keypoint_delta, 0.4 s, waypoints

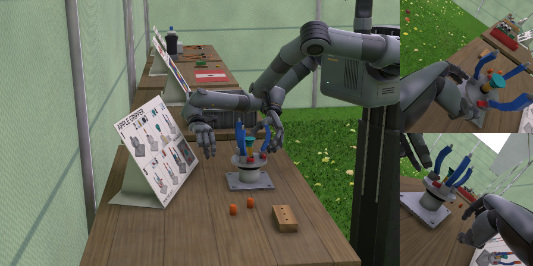R 20 579 1633, 12 86 -49, 22 -50 -84, 16, tips 16 24 123, 26 69 125, 6 44 75, -13 40 66. L 203 533 1625, -71 54 -45, -67 -32 67, 74, tips 17 -4 124, 28 -94 125, 6 -94 125, -13 -41 67. Base. Camera 1510, -1 29 96, 100 2 0

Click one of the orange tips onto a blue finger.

R500500499502497497500502505t500500500i500500500m500500500r500500500 L575464404532548541479524560t499489500i499516500m500516500r500500500 B500500500
